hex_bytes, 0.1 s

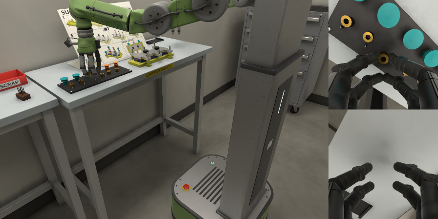R 65 304 1453, 0 100 0, -6 0 -100, 33, tips 19 -24 147, 18 25 147, -18 24 147, -18 -24 147. L -306 352 908, 0 100 0, 8 0 100, 11, tips 18 14 146, 18 -14 146, -18 -6 143, -18 6 143. Base. Camera 1258, -1 51 86, 100 2 0

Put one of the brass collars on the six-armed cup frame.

800800800800800800BCB8008008008008008008008008008008008007AE85F76E800800800FFF800800800800800800800800800800800800800800800
